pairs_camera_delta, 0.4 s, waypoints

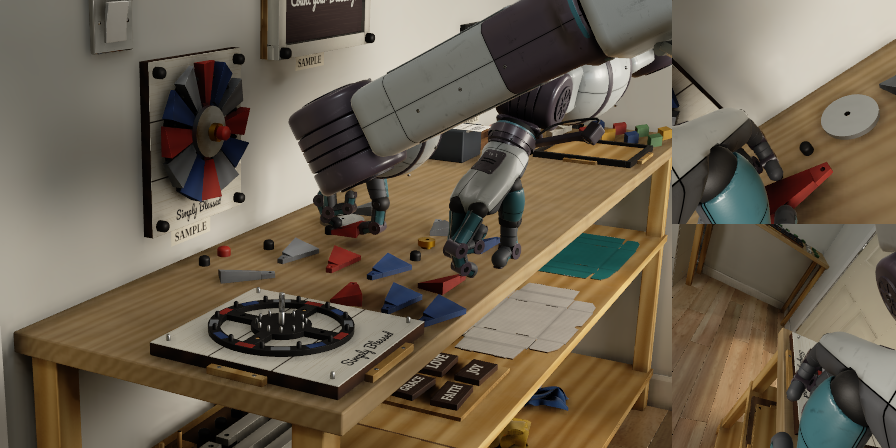R 193 63 1435, -2 96 26, -72 16 -67, 24, tips 24 28 134, 25 89 135, 9 54 93. L 21 13 1866, -8 95 29, 90 20 -39, 18, tips 24 -31 134, 25 -83 136, 9 -55 79. Base. Camera 531, 2 -96 -27

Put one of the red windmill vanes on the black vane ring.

R: position x=+0 y=-1 z=+0 grip=+1 thumb thumb_x=+0 thumb_y=+0 thumb_z=+0 index index_x=+0 index_y=+0 index_z=+0 middle middle_x=+0 middle_y=+0 middle_z=+0 | L: position x=-14 y=-3 z=-36 rotation rx=-0.7 ry=+7.4 rz=+2.0 grip=-15 thumb thumb_x=+1 thumb_y=-18 thumb_z=-7 index index_x=+3 index_y=+17 index_z=-8 middle middle_x=+0 middle_y=+0 middle_z=+0 | base forward=+0 left=+1 turn_left=+0.0
